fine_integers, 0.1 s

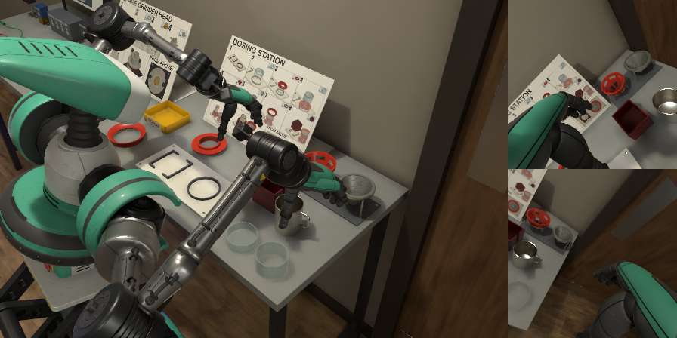R 339 -416 305, 0 0 -100, 100 0 0, 96, tips 15 -12 123, 21 106 124, 4 106 125, -13 107 122, -28 104 102. L 443 -67 252, 0 0 -100, -100 7 0, 96, tips 15 10 124, 21 -104 125, 4 -104 125, -12 -105 122, -28 -103 103. Base. Camera -152 -876 957, 48 60 -64, 78 -62 0
33875,-41641,30522,-22212,-22214,9,9600,1494,-1205,12306,2112,10564,12424,394,10632,12532,-1255,10668,12163,-2816,10435,10223,44295,-6720,25185,-21449,22928,29,9600,1510,1009,12364,2110,-10384,12485,403,-10376,12527,-1246,-10484,12159,-2814,-10316,10291,0,0,0

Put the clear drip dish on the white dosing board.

33875,-41666,30520,-22213,-22208,5,9600,1492,-1200,12307,2112,10562,12425,393,10631,12533,-1256,10666,12164,-2816,10434,10224,42220,-9539,21250,-20841,23482,32,9600,1520,1096,12343,2102,-10390,12514,401,-10368,12525,-1252,-10488,12155,-2814,-10339,10321,31,-20,-1
